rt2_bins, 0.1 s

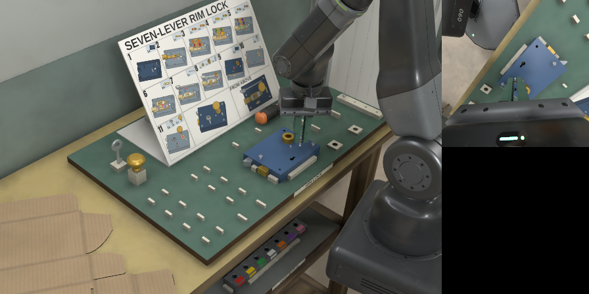R 351 -129 910, -1 -1 -100, 83 56 -1, 8. Base. Camera -36 885 1694, 40 -68 -61, -85 -52 2

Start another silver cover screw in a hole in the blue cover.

0 129 142 128 129 128 164 254 128 128 128
